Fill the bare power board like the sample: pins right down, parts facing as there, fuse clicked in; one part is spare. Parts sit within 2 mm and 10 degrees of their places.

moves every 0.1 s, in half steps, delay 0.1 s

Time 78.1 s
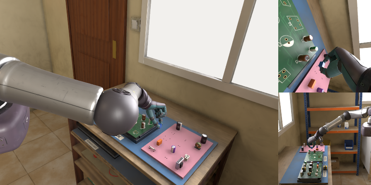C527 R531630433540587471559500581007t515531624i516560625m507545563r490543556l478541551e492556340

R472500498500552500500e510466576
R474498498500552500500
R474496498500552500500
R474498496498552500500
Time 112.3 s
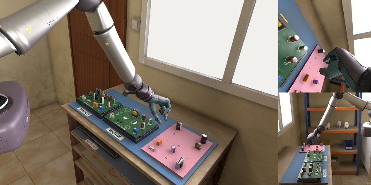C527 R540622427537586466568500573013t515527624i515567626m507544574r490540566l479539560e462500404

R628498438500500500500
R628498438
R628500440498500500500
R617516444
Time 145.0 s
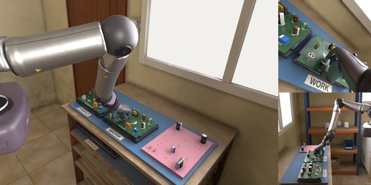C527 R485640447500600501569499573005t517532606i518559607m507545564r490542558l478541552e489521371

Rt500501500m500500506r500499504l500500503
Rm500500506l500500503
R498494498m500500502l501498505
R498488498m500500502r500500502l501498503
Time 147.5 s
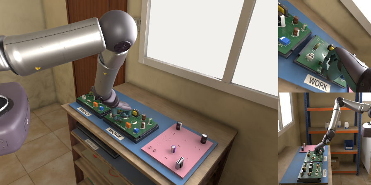C527 R485638447500600500569500573000t518540606i520551607m507544572r491541564l479539558e488519371

R499524496t502518488i503484488l500501498
R497526495t505527479i506476479m500500497r500500497l501501498
R497528495t505528478i506475478m500500497r500500497l501501498
Rm500500497l500501498
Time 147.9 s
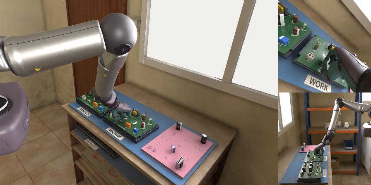C527 R485640447500600500569499573000t517541604i520550606m507544568r490541561l479540555e489521371

Rm500500497r500501497l500500498
Rm500500497l500500498
Rr500501498l500501498
Rm500501498
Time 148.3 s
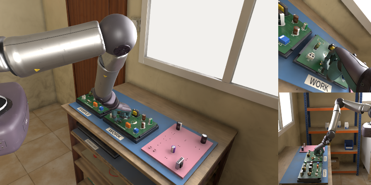C527 R485640447501600501569499573000t517541604i520551606m507544564r490541557l478541552e489521372

Rr500501499l500501499
R499514496t505525482i506477482r500501500
R499500496t502513492i502489492m500499504r500500503l501498502
R499482496t500497500i499505500m499499506r500498508l501497504e497484493
R499466496t500491502i498511502m499499509l500498504
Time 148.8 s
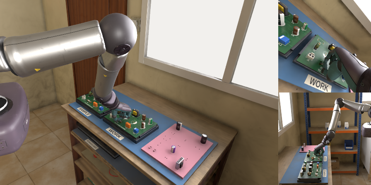C527 R485639447500600500569500573000t517541604i520551605m507544567r490541560l479540553e488520372

R498442498m500498505r500499503l500499503
R497422497m500499504r500500502
R497428497m500500502r500500502l501500502
R497450497
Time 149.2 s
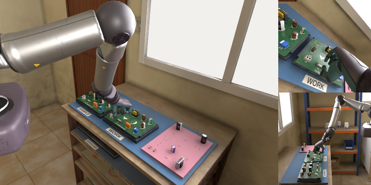C527 R485629446500600500569500573005t517532606i518561608m506543573r490540565l479539557e486510370

R498476498m500501501l500500502
Rl500500502
hold
Rm500500501
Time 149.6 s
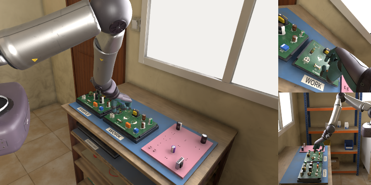C527 R485627446500600500569500573005t517532606i518562608m506543574r490540566l479539559e485507370

hold
Rt501497504i499504506
Rt500486514i497517515
Rt499470518i496533516
Rt500464512i499534509
Rt499470503i501525501
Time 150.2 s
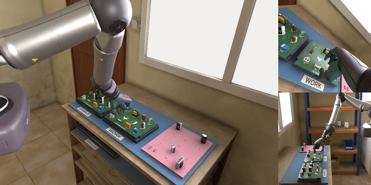C527 R485627446500600500569500573040t517511624i514588625m506543574r490540566l479539559e485507370

Rt498484498
hold
hold
Ri500502499
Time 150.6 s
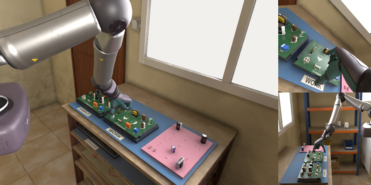C527 R485627446500600500569500573070t515489623i516603625m506543574r490540566l479539559e485507370

R509494496t500516501i500488501
R524486493498500498500t500517502
R552482487495500495500t500515501i500489500
R579484478492500490500t500512500i500491499e494472499
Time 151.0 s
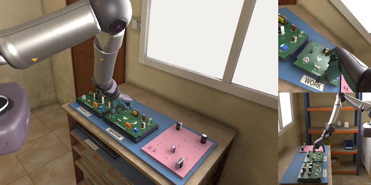C527 R487626446501600500569500573050t515503625i516592626m506543574r490540566l479539559e484505369

R602490473488500487500t500512500i500489500e496478499
R615494470487500485500t500512500i500488500e497484503
R624498468487500485500t500505500
R626498468487500485500t501513498i501486498m500500498r500500499l500500499
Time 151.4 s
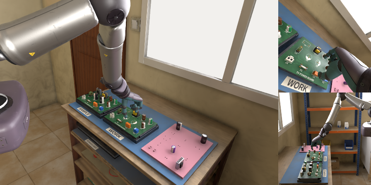C527 R503624442507600493569500573030t515516625i516579626m506543574r490540566l479539559e483502370

R628498467487500485500t500501500i500496500m500501500r500500501l500500501
R628498467487500485500t500502500i499498500
R628498467487500485500t501514497i501485497m500500499r500500499l500500499e496508526
R628498469487498485500t500501500i499500500m500499500r499500500l501500500e498516528
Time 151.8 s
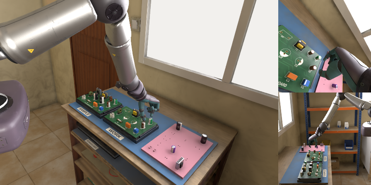C527 R524624437515598486569500573022t515521624i515572625m506544574r490540566l479539560e482502373

R628498469485498484500e499522533
R628498467485498484500m500500501r500500501l500500501e498526538
R628498467485500484500
R628498467487500483500t500498500
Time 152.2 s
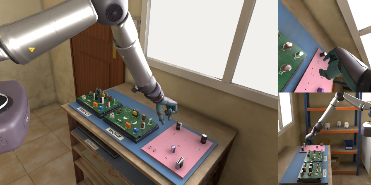C527 R545624432523595478568501573020t515522624i515572625m506543574r490540566l479539560e482505379

R628498469487500483500e506554538
R627498471487500483500e518564510
R623500470487498485500e532578487
R619504471487498485500e538588467
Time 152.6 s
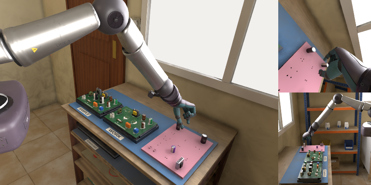C527 R566624427531591472568500573022t515521624i515572625m506543574r490540566l478539560e484514382

R601518471488498487500
R575538478490500488500
R544544485494500490500
R520534494495500493500
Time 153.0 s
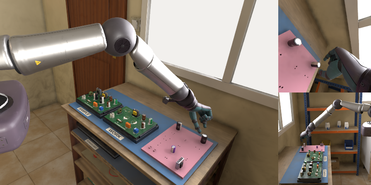C527 R582628422537587466568500574022t515521624i515572625m506543574r490540566l478539560e488528379

hold
hold
hold
hold
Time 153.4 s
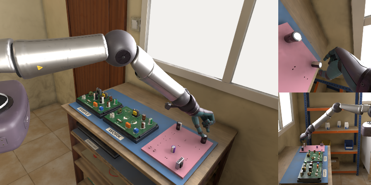C527 R584631422539585465568500574022t515521624i515572625m506543574r490540566l478539560e488531380

hold
R497498497
hold
hold
hold
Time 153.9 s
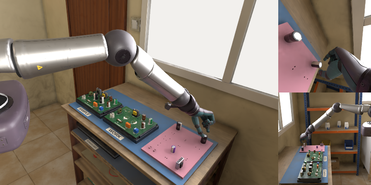C527 R583631422539585465568500574022t515521624i515572625m506543574r490540566l478539560e488531380

R497516497500498500500
R497532495
R497538495
R498532498
R498518500
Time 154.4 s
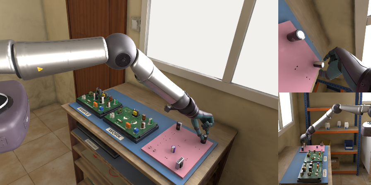C527 R583635422539585465567500574022t515521624i515572625m506543574r490540566l478539560e488535380

hold
R497502497
hold
hold
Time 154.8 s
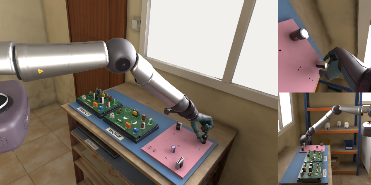C527 R583637422539585465567500574022t515521624i515572625m506543574r490540566l478539560e488536380

hold
Rt500505500i500496500
hold
Rt500505500i500496500
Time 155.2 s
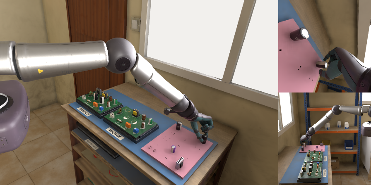C527 R583637422539585465567500574017t515524624i515570625m506543574r490540566l478539560e488536380

Rt500504500i500495500
Rt500503500
Rt500503500i500495500
Rt499504500i500495500
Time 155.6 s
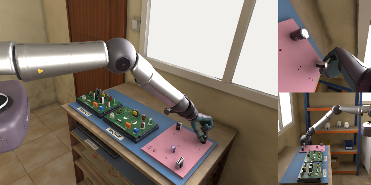C527 R583637422539585465567500574012t515528624i515566625m506543574r490540566l478539560e488536380

Rt500502499i501498499
Rt500506498i501494498m500500498r500500498l500500498
Rt501510497i501490497m500500497r500500497l501500497
R498490498t501511497i501490497m500500497
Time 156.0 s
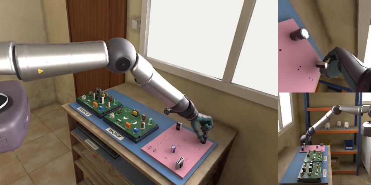C527 R583637422539585465567500574010t515529624i515564625m506544573r490540565l479539558e488536380

R497478497500498500500m500500497r500500497l501501497
R494458499500492500500m500500497r500500497
R485438501500480500500m500500497r500500497l501500498
R474430507500472500500m500500497r500500497l500500498
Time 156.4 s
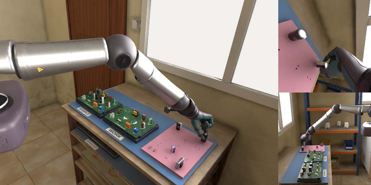C527 R583633422540585467564500577010t515529624i515564625m507544569r490540561l479540555e488531379

R459432509500468500500
R446444513500468500500m500500497r500501497l500500498e483418502
R433458514500468502500e492430472
R418472519500464502500m500500497r500501498l500501498e509452424
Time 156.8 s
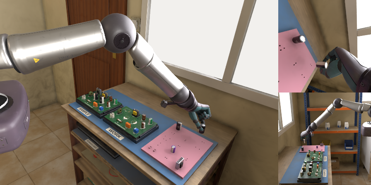C527 R577623425546585474549500587010t515529624i515564625m507544566r490541558l479540553e487518377

R405480522502460502500
R393486530502456500500m500501498r499501499
R386488536502452500500
R381492539500450500500r499501499l500501499
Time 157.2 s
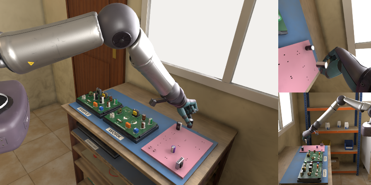C527 R561621429550586485529500596010t515529624i515564625m507545563r490541557l478541552e490514359

R381494539500448500500
R379498539500448500500
R379498537502448500500
R379500537502448500500
